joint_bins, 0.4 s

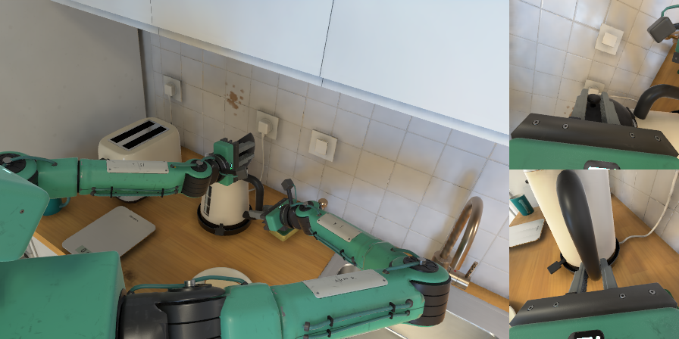R joints 42 82 -64 95 -30 23 -79, 617 -473 997, 70 54 -46, 61 -79 1, 23. L joints 92 -23 -103 60 0 -33 -160, 643 -441 1202, 66 -75 -9, -15 -2 -99, 23. Torso joints 724. Camera -225 -245 1777, 79 -20 -58, -19 -98 7

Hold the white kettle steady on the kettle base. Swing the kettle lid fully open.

128 128 128 128 128 128 128 0 128 128 128 128 129 127 128 106 128
